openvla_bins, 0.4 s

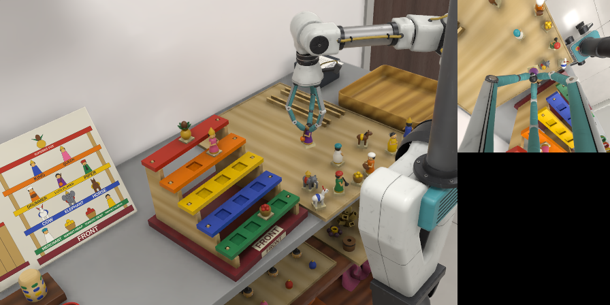R 226 -75 1502, 9 82 57, -38 56 -74, 14, tips 0 -15 199, 12 7 199, -11 7 199. Base. Camera 1028, -9 -81 -57

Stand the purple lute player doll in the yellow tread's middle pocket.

81 137 101 121 53 77 0 128 128 128 128 128 128 128 128 128 128 128 128
